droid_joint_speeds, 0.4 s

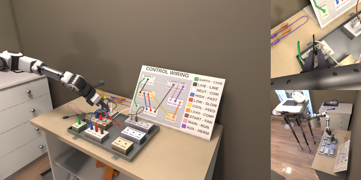R joints -37 87 105 113 -43 -56 -68, 788 -205 69, 58 -27 -77, -42 -91 0, 11. Torso joints 673. Base. Camera 90 -835 560, 78 49 -39, 53 -85 1

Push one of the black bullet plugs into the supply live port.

[-0.03, 0.00, 0.00, 0.02, 0.00, 0.00, 0.01, 1.00, 0.000, 0.000, 0.000, 0.000]
